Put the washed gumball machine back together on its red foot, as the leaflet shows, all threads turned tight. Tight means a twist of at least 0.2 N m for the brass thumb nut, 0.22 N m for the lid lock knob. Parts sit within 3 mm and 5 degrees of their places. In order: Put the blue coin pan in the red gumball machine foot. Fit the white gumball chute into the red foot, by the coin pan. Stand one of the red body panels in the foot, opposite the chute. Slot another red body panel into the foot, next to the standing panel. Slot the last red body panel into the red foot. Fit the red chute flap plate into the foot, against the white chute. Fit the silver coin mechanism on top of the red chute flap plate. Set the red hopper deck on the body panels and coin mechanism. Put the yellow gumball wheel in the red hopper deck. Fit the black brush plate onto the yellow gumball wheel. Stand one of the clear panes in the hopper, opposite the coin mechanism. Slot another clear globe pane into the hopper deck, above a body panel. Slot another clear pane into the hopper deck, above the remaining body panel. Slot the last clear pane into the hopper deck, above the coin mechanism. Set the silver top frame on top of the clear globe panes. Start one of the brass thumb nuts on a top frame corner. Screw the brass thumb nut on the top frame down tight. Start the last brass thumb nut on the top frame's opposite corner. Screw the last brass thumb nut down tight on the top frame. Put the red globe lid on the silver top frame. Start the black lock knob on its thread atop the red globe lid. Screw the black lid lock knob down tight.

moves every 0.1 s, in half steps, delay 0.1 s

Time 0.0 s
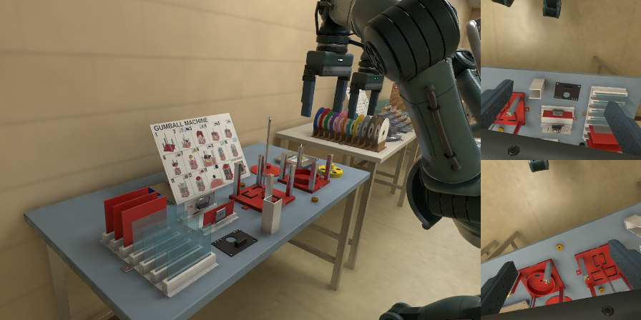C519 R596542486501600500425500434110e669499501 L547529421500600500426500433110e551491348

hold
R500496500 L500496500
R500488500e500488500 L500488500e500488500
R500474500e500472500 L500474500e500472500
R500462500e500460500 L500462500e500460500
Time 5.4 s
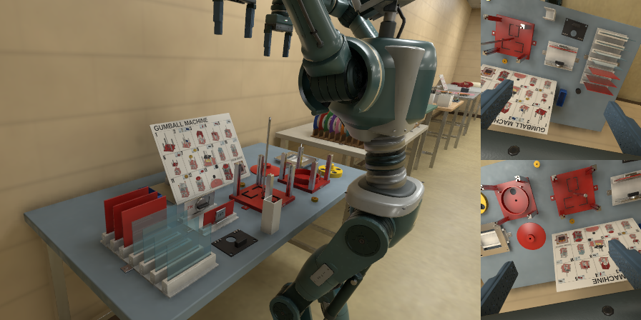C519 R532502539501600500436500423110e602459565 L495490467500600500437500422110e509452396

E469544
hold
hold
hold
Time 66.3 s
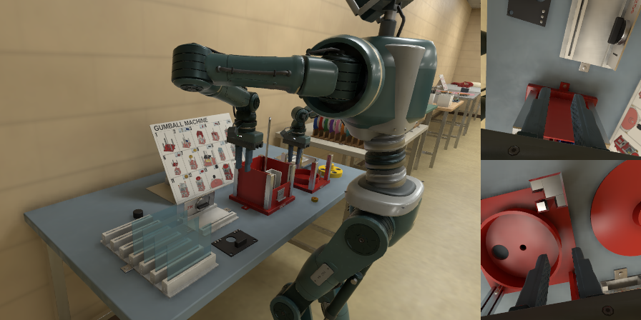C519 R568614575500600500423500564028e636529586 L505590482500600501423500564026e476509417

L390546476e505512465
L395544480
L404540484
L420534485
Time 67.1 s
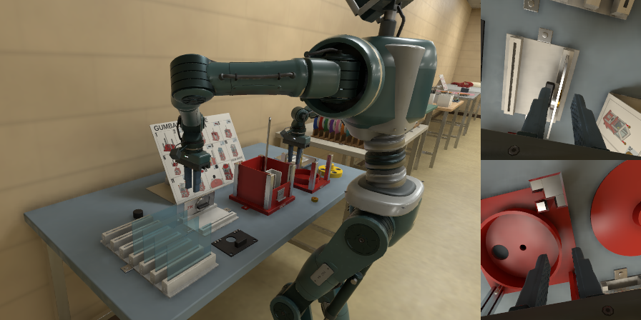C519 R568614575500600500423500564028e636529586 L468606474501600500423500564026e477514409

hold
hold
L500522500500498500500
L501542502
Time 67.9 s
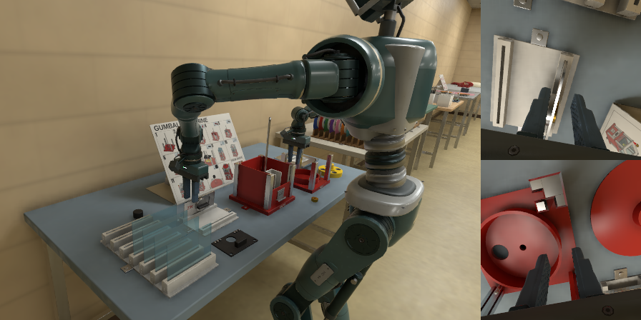C519 R568614575500600500423500564028e636529586 L467616474500600500423500564026e477519412

L500518500
L500506500
hold
hold
L500500500500500500474
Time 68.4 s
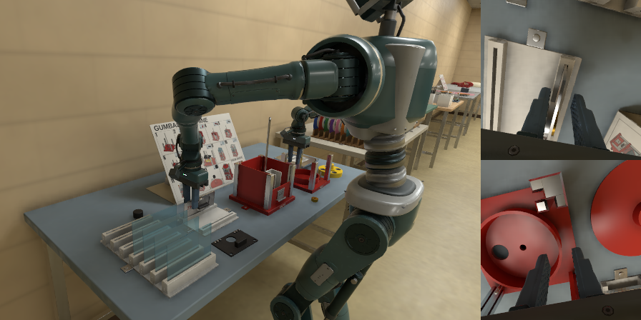C519 R568614575500600500423500564028e636529586 L467621474500600500423500564026e477521414

hold
hold
hold
hold
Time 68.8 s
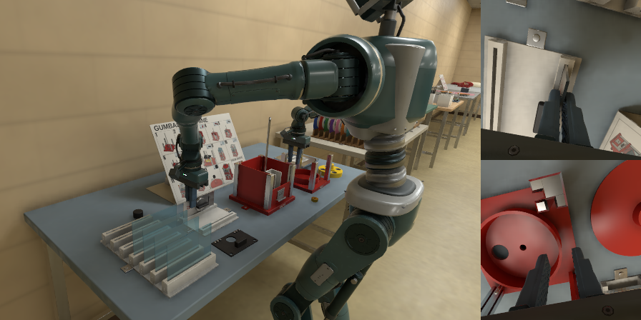C519 R568614575500600500423500564028e636529586 L467621474500600500423500564003e477521414

hold
L500486500
L503462500
L518436500
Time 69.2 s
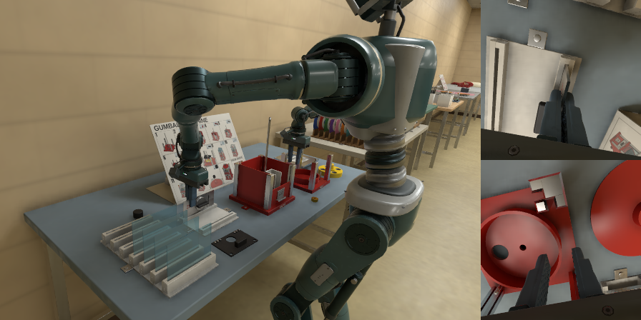C519 R568614575500600500423500564028e636529586 L467619474500600500423500564003e477520414

L544422497
L567416497
L581414498e503458472
L588414500
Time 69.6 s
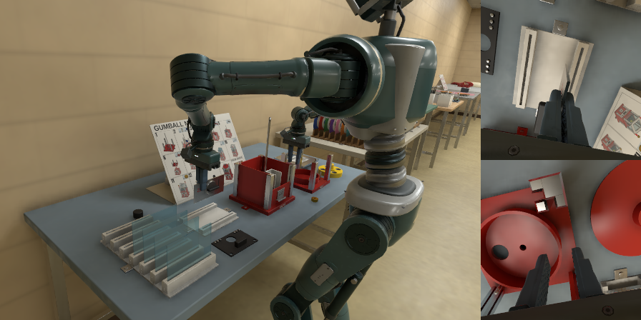C519 R568614575500600500423500564028e636529586 L478602474500600501423499564003e477513407

L594416501
L598422505499500498500
L601428516
L604440531
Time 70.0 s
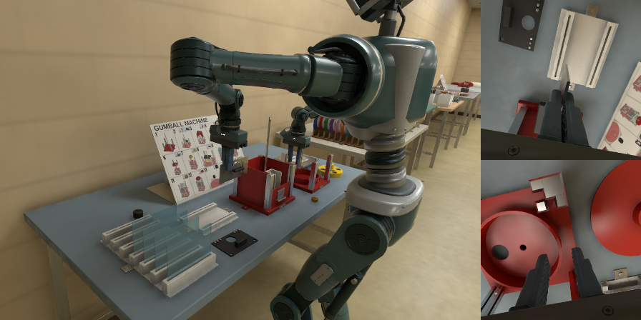C519 R568614575500600500423500564028e636529586 L497585474499600500423499564003e478506405

L604454544e490476589
L604472557e494478616
L600486568
L594500570
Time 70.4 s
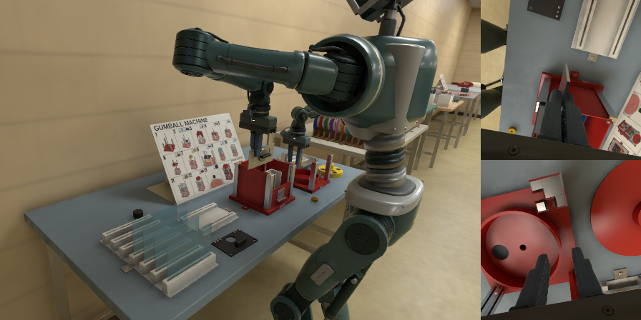C519 R568614575500600500423500564028e636529586 L519577485499600500423499564003e476501423

L583510566
L564520553
L543530537
L524528519
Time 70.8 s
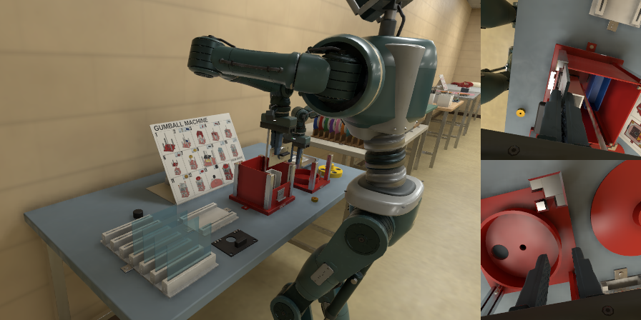C519 R568614575500600500423500564028e636529586 L535580497500600500423500564003e480504448

L509514508500500500500
hold
hold
hold
R502522499500502500500 L500502500502502499500
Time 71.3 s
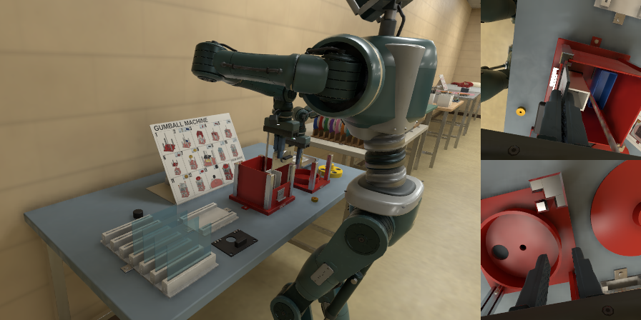C519 R568614575500600500423500564028e636529586 L537583499500600500423500564003e482506453

R503542497 L500508500
R503552497500502500500 L500514500
R500548500 L500518500502500499500
R500542500 L500520500
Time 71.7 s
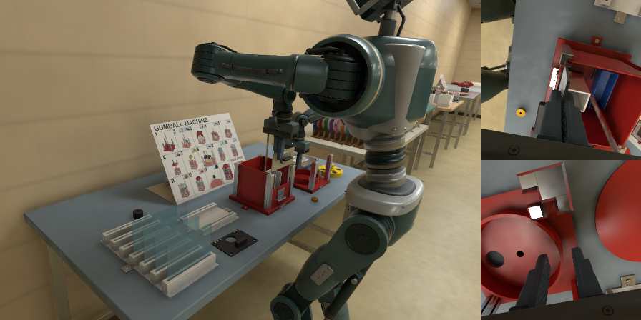C519 R568621575500600500424500565028e634532585 L537584499500600500423500564003e481508453

R500534500 L500524500e501508504
R500520500 L500536500
R500506500 L500548500
L499554498
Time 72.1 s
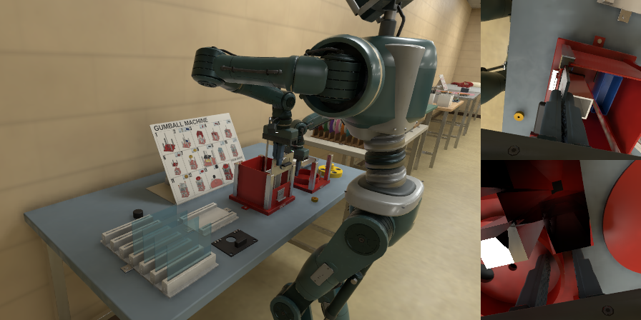C519 R568629575500600500424500565028e632536584 L537590499500600501423500564003e482510454

L500550500
L500540500
L500526500
L500512500
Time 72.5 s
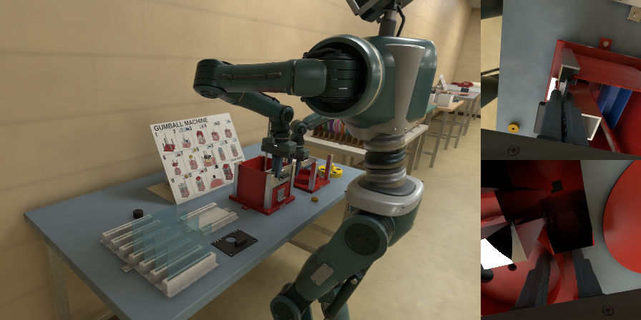C519 R568628575500600500424500565028e632536584 L537601499500600501423500564003e483517455

hold
hold
R500500500500500500472 L500504500500500500523
hold
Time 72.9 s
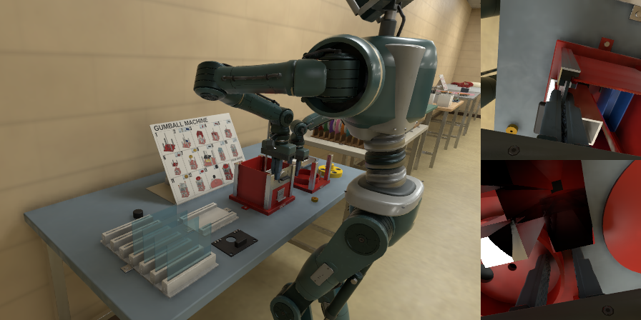C519 R568628575500600500424500565026e632535584 L537602499500600501423500564003e483518455

hold
hold
hold
hold
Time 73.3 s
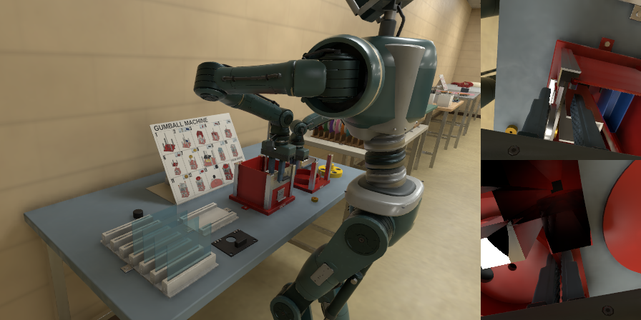C519 R568628575500600500424500565005e632536584 L537603499500600501423500564026e483518455

R497486500 L499480498
R495462497 L493450495
R485432489 L475436479500496500532
R473406480 L445446452501488502500e471452423
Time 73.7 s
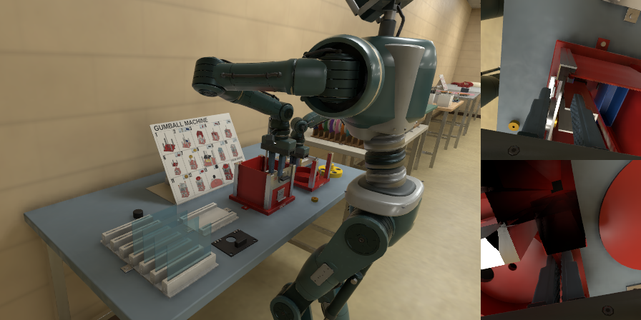C519 R567624575499600501424499565005e633534585 L536596498500600501423499564026e482516453

R463392474 L434476430503474503500e469470399
R458388467 L447510417505454503500e478500394
R455388464 L463532417505440503500
R454386466 L473540424505436503500
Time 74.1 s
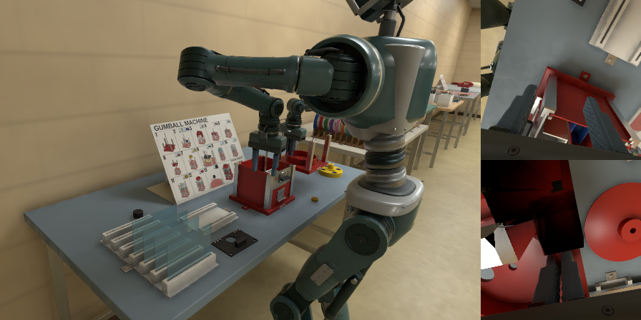C519 R559602569500600501424499565005e631528587 L524593483498600504410496543058e476510434

R454386466e451464507 L477540428507434505500
R454388466e444460505 L478538433508434504500
R454386466e446458503 L479538434510436502500
R455388467499498498500e439458498 L479538434511436501500
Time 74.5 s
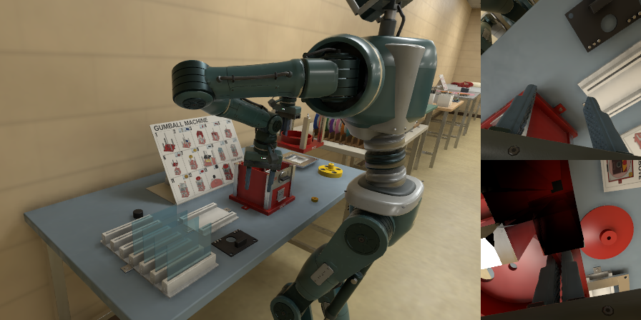C519 R549578562500600501424499565005e621521588 L519601468493599508400493495058e476517415

R454388466e439458496 L478538433511436501500
R452388464e436452491 L477540431511436501500
R450392458 L477542428513438500500
R448400449 L476544424513442500500e552504400
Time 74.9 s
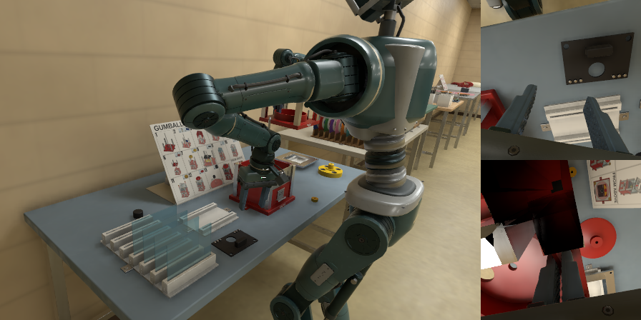C519 R539555555500600501423499564005e608511587 L515610454488599512414495450058e482522394

R441416435e421436467 L477540428510454500500e549494415
R435438418e416440458 L480532438507472499500
R438466412e417462452 L487520462503486500500
R444492414 L494510484
